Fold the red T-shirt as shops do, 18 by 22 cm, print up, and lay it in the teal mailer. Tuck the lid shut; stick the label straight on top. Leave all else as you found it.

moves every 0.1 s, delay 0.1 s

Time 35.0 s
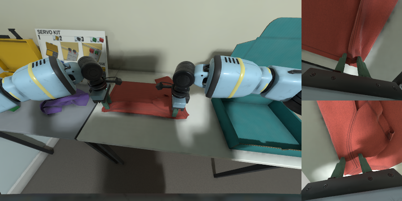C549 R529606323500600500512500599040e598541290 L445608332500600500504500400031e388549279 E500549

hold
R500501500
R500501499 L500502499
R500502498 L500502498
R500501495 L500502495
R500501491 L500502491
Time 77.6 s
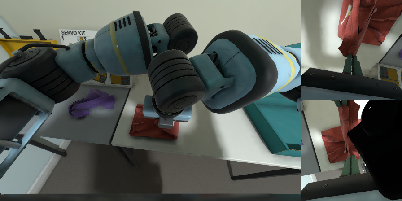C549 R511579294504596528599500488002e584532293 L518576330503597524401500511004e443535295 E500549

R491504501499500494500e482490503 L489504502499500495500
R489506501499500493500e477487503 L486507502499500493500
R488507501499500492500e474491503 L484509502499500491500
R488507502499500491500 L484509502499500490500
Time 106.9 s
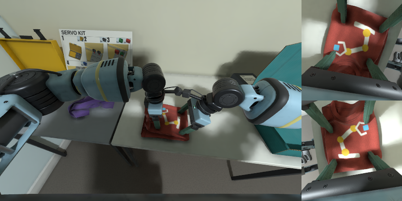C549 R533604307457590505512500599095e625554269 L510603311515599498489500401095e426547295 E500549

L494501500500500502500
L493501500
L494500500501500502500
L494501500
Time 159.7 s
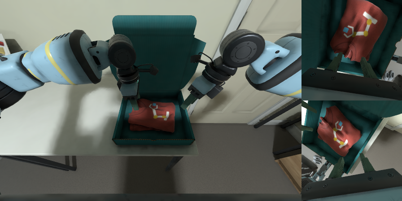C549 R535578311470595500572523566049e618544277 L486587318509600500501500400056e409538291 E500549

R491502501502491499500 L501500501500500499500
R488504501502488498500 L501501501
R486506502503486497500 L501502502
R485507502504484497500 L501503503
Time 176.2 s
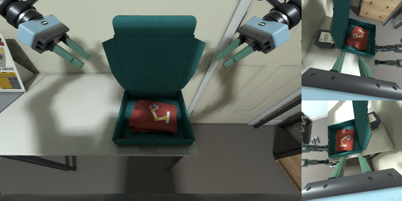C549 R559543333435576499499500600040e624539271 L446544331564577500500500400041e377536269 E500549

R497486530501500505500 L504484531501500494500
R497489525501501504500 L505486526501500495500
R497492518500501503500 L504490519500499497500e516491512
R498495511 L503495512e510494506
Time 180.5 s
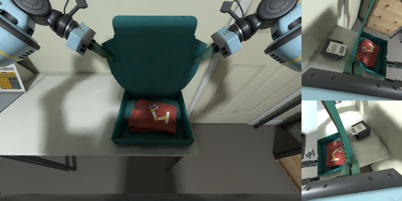C549 R543551345430570513518500598003e616543278 L463550346569571514520500402003e386539278 E500549

R500499497499515500504 L501500497500485500504
R499500497499515500500 L501500497500485500500
R499501497500515499500e510494490 L501500498501485500500
R498500498500515499500 L502499498501484500500
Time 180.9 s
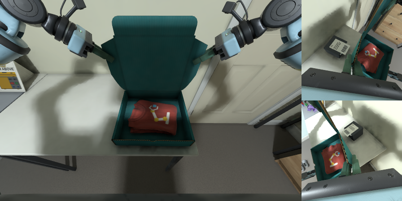C549 R542551344435571528540501592006e621543273 L463551344565571529541500409006e381538273 E500549

R498499498500515500497 L502499497500484500497
R498500497500515500500 L503500497500485500500
R499500498500515500500 L502500498500485500504
R498500498500515500504 L501500498500485500500
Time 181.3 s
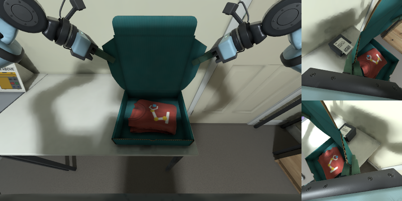C549 R542551343443571542559500581003e625541270 L465551343557571543560500420002e378536271 E500549

R498499498499516500500 L502500498500485500500
R497499498499515500500 L503500498501485500500
R497500498500515500500 L504500498501485500497e503492502
R497500498500514500497e498492502 L504500498500485500500e504490504
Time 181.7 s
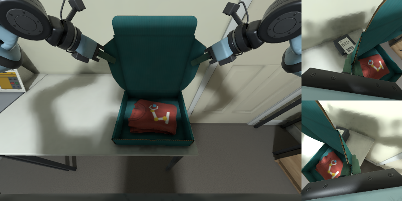C549 R541551342454571553576500565005e625539270 L465551342546570554576500435005e378534270 E500549

R497500498500513500500 L502500499500487500500
R498500499500510500500 L501500499500491500504
R499500500499507500504 L500500500500494500500
L500500500500496500500
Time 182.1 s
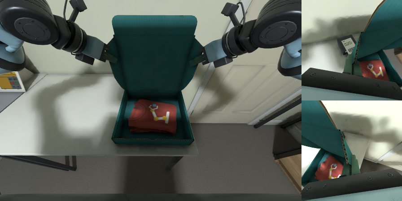C549 R540551341463571560585500552003e624537271 L466550341537570561586500449005e380531271 E500549

L501500500
L501500500
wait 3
R499500499501501500500 L501500500500498501500
R499499499501503500500 L501501499500496501500
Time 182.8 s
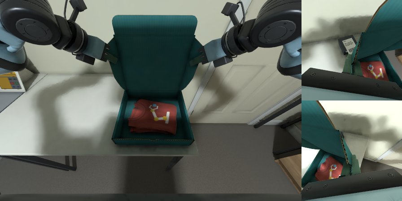C549 R540551341464571561586501550005e623536271 L466550341535570562587499451005e380530272 E500549

R498499499501507500500 L502501499500492501500
R497499499501511500500 L503500498500489500500
R497499499500514500500 L504500498500487500500
R497500499500515500500 L504500499500485500500
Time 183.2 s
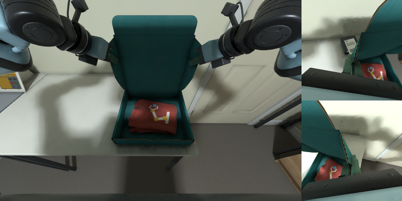C549 R540551341470570565591500542005e622536273 L467551341528571565592500460004e383529274 E500549

R496500499500515500500 L504500499500484500500
R496500499500515500500 L504500499500484500500e517488510
R496499499500516500500 L504500499500485501500
R496499499500516500500 L504500499500485501500
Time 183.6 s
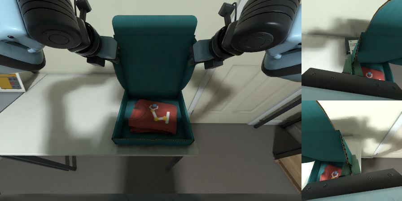C549 R538551340485571569598500520005e616534277 L468551341513571570598500482004e389526278 E500549

R496500500500515499500 L504500500500485500500
R496500500500515499500e481491512 L504500500500485500500
R496499500500515500497e480491512 L504500500500484500500
R496500500500515500500e479493511 L505500500500484500500
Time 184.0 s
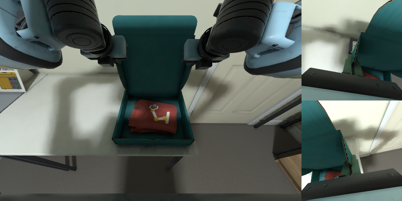C549 R537551340502571571600500497005e608531283 L469551341497571571600500504004e397523282 E500549

R497500500500516500505e478494511 L504500500500485500500
R496499500500515500504e481489508 L504500500500486500500
Re487489504 L502500500500491500500
R498499500500502499500
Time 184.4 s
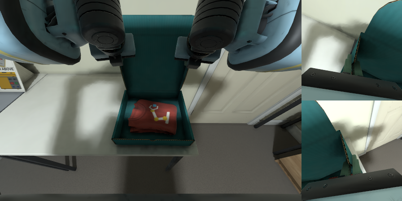C549 R536551340517571568597501475005e600527287 L471551341481571568596500527004e406520286 E500549

hold
R500500500500500500500 L500500500
R500500500500501500500 L500500500500499500500
R499500500500504500500e495494501 L501500500500496500500
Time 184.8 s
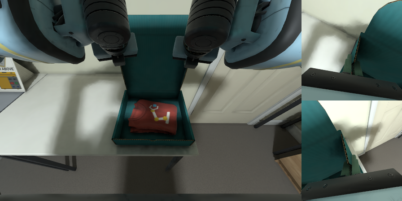C549 R536550340519571568596500472004e599526287 L471550341479571568596500529004e407520287 E500549

R498500500500507500500e491491502 L502500500500493500500
R498499500500509500500e487486502 L503500500500491500500e514490502
R498500501500510499500e485483501 L503500500500490500500e516485501
R498499501500511499500e484481501 L503499501500490500500
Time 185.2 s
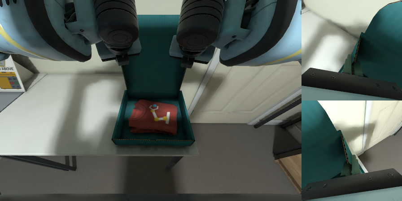C549 R535550341526571565593500462004e596522287 L472550341472571565592500540004e411518288 E500549

R497500500500510500500e484483501 L503500501500490500500e516488500
R498499500500509500500 L503500501500491500500
R498499500500507500500e489491501 L502499500500493500500e511491499
R499499500500504500500
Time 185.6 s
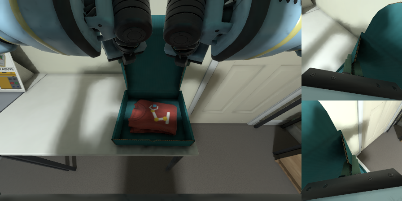C549 R534551341536571561586500450004e590516288 L472550341463571560585500552004e417514288 E500549

hold
hold
hold
R500500500500498500504 L501500500500502500504
R501500500500496500509 L500500499500504500509
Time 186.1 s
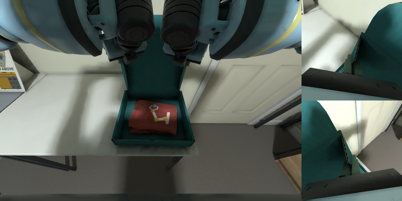C549 R534551341537571560585500448004e588514288 L472550341462571560584500553004e418512288 E500549

R502499499500492500500 L499499499500508500500
R502499499500489500506 L497499499500511500506
R502500499500488500500 L497499499500512501500
R503500499500488500507 L497500499500511501506
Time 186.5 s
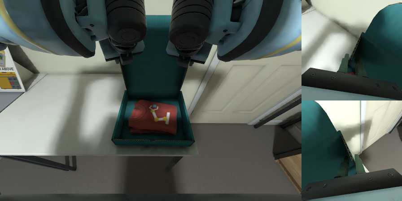C549 R535550341530571564591500458020e593515286 L472550341469571564590500544020e414513287 E500549

R503500499500488500500 L497500499500511500500
R503500498500489500506e517499491 L497500499500512500507
R503500498500489500500 L497499499500512500500
R503499498500489500503 L497499498500511500500
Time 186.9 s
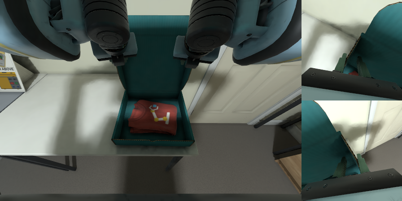C549 R536550340518571568597500474033e601516283 L471550341481570568596500527033e406514284 E500549

R502499499500491500500 L498500499500509500500
R501500499500494500500 L498500499500506500503
R501500500500497500500
hold
